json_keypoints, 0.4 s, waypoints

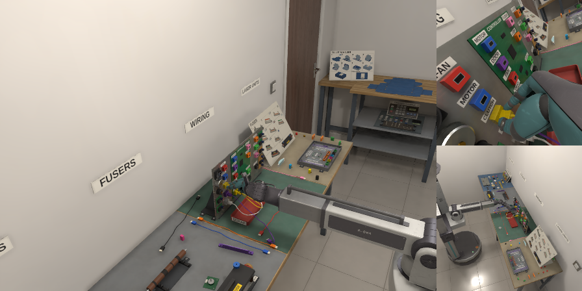R 850 -240 1020, 92 -4 -38, -11 -98 -15, 0, tips 14 33 123, 17 58 122, 7 33 70, -8 29 64, -17 31 57. Base. Camera 373 1015 1964, 34 -81 -47, -93 -35 -6
{"arm": {"points": [738.9, -234.6, 1066.3, 850.6, -229.7, 1021.7, 848.5, -249.3, 1018.6], "thumb": [13.7, 32.8, 123.1], "index": [16.6, 58.3, 121.6], "middle": [7.0, 32.8, 70.0], "ring": [-7.5, 29.4, 64.0], "little": [-17.1, 31.0, 56.7]}, "base": [0.0, 0.0, 0.000]}

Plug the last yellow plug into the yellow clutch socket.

{"arm": {"points": [737.6, -233.7, 1065.4, 849.3, -228.6, 1020.8, 847.2, -248.3, 1017.8], "thumb": [15.6, 42.1, 120.0], "index": [16.8, 53.3, 119.6], "middle": [7.0, 32.8, 76.3], "ring": [-7.9, 29.4, 68.2], "little": [-16.1, 30.9, 62.9]}, "base": [-0.2, 0.1, 0.000]}
